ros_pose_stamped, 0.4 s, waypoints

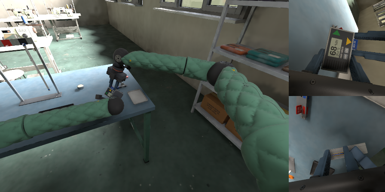R 855 -3 120, 6 35 -94, -68 -67 -29, 29. L 811 -1 80, 91 0 -41, 32 -64 70, 55. Camera 149 -22 578, 76 -20 -62, -25 -97 0
right_pose: {position: {x: 0.8554, y: -0.0029, z: 0.1196}, orientation: {x: -0.913, y: 0.366, z: 0.038, w: 0.175}}
right_gripper: {position: 0.0295}
left_pose: {position: {x: 0.8109, y: -0.0010, z: 0.0804}, orientation: {x: 0.758, y: 0.358, z: 0.493, w: 0.230}}
left_gripper: {position: 0.0548}

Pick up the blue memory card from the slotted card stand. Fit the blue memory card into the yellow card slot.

right_pose: {position: {x: 0.8578, y: -0.0088, z: 0.1244}, orientation: {x: -0.914, y: 0.366, z: 0.039, w: 0.173}}
right_gripper: {position: 0.0290}
left_pose: {position: {x: 0.8116, y: -0.0010, z: 0.0815}, orientation: {x: 0.758, y: 0.356, z: 0.496, w: 0.231}}
left_gripper: {position: 0.0400}
